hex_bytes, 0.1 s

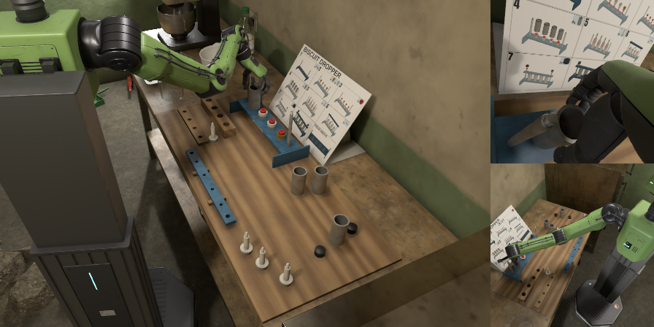R 37 815 1355, -13 99 0, 96 13 -25, 54, tips 14 14 124, 24 83 125, 6 82 125, -10 41 63. Base. Camera 969, 0 66 75, 100 0 0

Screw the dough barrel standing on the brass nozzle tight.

80080080078E6F85946FC800800800800800800800800800800800800800800800
